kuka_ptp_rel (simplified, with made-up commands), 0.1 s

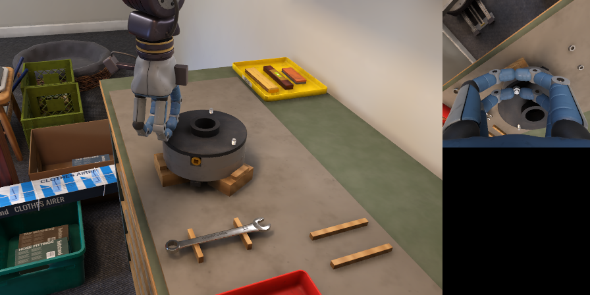R joints -27 16 112 0 53 -32, 737 218 105, 0 0 -100, 51 86 0, 0, tips 19 -8 130, 18 5 130, -18 12 131, -18 -11 131. Torso joints 293. Base. Camera 617 -377 483, 31 77 -56, 94 -35 4

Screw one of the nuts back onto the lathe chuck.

PTP_REL {A1 -0.23, A2 0.24, A3 -0.36, A4 -0.23, A5 -0.02, A6 10.60}
GRIP(0.3)
